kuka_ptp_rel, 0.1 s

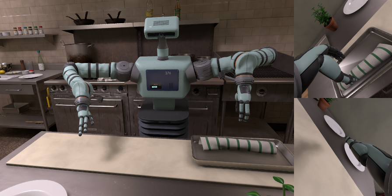R joints 62 90 -59 119 68 -42 57, 525 -282 97, 24 9 -97, 91 32 25, 23, tips 46 87 62, 22 120 82, 3 126 89. L joints 85 98 -66 120 110 -81 69, 458 330 168, -14 0 -99, -99 1 14, 56, tips 12 -5 105, 18 -73 106, 3 -74 105. Torso joints 241. Base. Camera 1187 98 477, -93 -17 -32, -16 99 -4

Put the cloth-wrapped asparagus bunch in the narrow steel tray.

R: PTP_REL {A1 -0.01, A2 0.04, A3 0.01, A4 0.05, A5 -0.02, A6 0.01, A7 0.03}
R: GRIP(23.2)
L: PTP_REL {A1 0.06, A2 0.06, A3 0.03, A4 0.06, A5 0.08, A6 -0.07, A7 0.04}
L: GRIP(55.7)
